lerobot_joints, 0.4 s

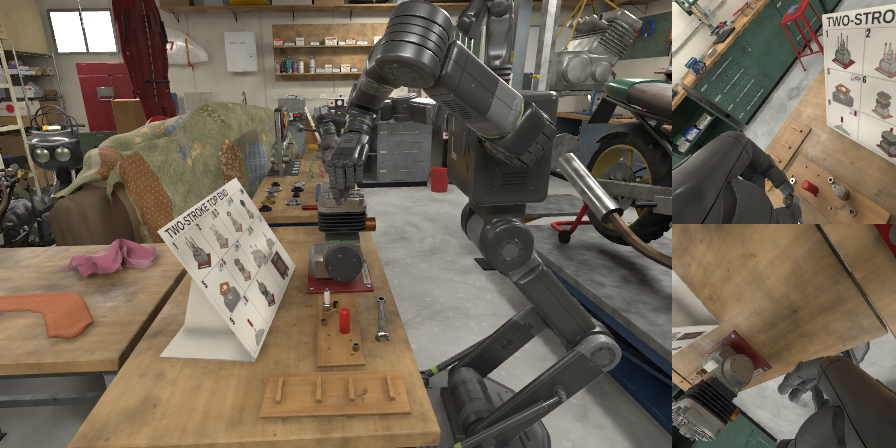R joints 103 71 -110 81 -32 88 -101, 412 -304 264, -26 97 0, 2 1 -100, 66, tips 15 6 124, 24 87 125, 6 88 126, -10 40 66, -21 39 59. L joints 126 32 -114 124 94 -104 151, 378 190 266, 0 1 -100, -37 -93 -1, 1, tips 16 -36 124, 16 -59 126, 6 -45 63, -11 -43 56, -22 -42 51. Torso joints 296. Base. Camera 364 1035 499, 3 -94 -33, -100 -3 -2
{"right_j1.pos": 103.2, "right_j2.pos": 70.7, "right_j3.pos": -109.6, "right_j4.pos": 81.3, "right_j5.pos": -32.2, "right_j6.pos": 88.5, "right_j7.pos": -101.1, "right_grip.pos": 69, "right_thumb_x.pos": 15.2, "right_thumb_y.pos": 6.1, "right_thumb_z.pos": 124.5, "right_index_x.pos": 23.5, "right_index_y.pos": 86.9, "right_index_z.pos": 125.3, "right_middle_x.pos": 6.2, "right_middle_y.pos": 87.6, "right_middle_z.pos": 125.5, "right_ring_x.pos": -9.6, "right_ring_y.pos": 40.4, "right_ring_z.pos": 65.7, "right_little_x.pos": -21.1, "right_little_y.pos": 38.8, "right_little_z.pos": 59.1, "left_j1.pos": 126.3, "left_j2.pos": 32.2, "left_j3.pos": -113.9, "left_j4.pos": 123.7, "left_j5.pos": 94.0, "left_j6.pos": -104.3, "left_j7.pos": 150.6, "left_grip.pos": 1, "left_thumb_x.pos": 15.7, "left_thumb_y.pos": -35.7, "left_thumb_z.pos": 124.2, "left_index_x.pos": 16.4, "left_index_y.pos": -58.7, "left_index_z.pos": 125.9, "left_middle_x.pos": 6.0, "left_middle_y.pos": -45.3, "left_middle_z.pos": 63.1, "left_ring_x.pos": -10.5, "left_ring_y.pos": -43.1, "left_ring_z.pos": 55.8, "left_little_x.pos": -22.1, "left_little_y.pos": -41.8, "left_little_z.pos": 51.1, "t1.pos": 295.9, "forward.pos": 0.0, "left.pos": 0.0, "turn_left.pos": 0.0}

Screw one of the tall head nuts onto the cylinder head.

{"right_j1.pos": 103.3, "right_j2.pos": 70.6, "right_j3.pos": -109.5, "right_j4.pos": 81.5, "right_j5.pos": -32.2, "right_j6.pos": 88.4, "right_j7.pos": -100.8, "right_grip.pos": 69, "right_thumb_x.pos": 14.5, "right_thumb_y.pos": 5.6, "right_thumb_z.pos": 124.7, "right_index_x.pos": 23.5, "right_index_y.pos": 86.9, "right_index_z.pos": 125.3, "right_middle_x.pos": 6.2, "right_middle_y.pos": 87.9, "right_middle_z.pos": 125.5, "right_ring_x.pos": -9.7, "right_ring_y.pos": 40.1, "right_ring_z.pos": 64.9, "right_little_x.pos": -20.8, "right_little_y.pos": 38.8, "right_little_z.pos": 59.1, "left_j1.pos": 138.2, "left_j2.pos": 8.0, "left_j3.pos": -116.1, "left_j4.pos": 105.9, "left_j5.pos": 119.7, "left_j6.pos": -100.9, "left_j7.pos": 159.2, "left_grip.pos": 0, "left_thumb_x.pos": 17.2, "left_thumb_y.pos": -46.6, "left_thumb_z.pos": 120.6, "left_index_x.pos": 17.6, "left_index_y.pos": -47.4, "left_index_z.pos": 121.8, "left_middle_x.pos": 6.0, "left_middle_y.pos": -44.8, "left_middle_z.pos": 63.3, "left_ring_x.pos": -10.3, "left_ring_y.pos": -42.6, "left_ring_z.pos": 55.9, "left_little_x.pos": -21.4, "left_little_y.pos": -41.0, "left_little_z.pos": 51.3, "t1.pos": 295.0, "forward.pos": 0.0, "left.pos": 0.2, "turn_left.pos": 0.0}
